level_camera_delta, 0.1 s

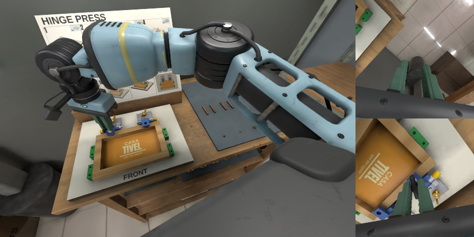R -227 332 268, 0 100 0, -97 0 25, 12. L -397 180 34, 0 100 0, -63 0 -78, 25. Base. Head -26 48. Camera 425, 0 74 67, 100 0 0

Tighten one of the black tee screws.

R500500500500554500488 L500501500 B500500500 E501500
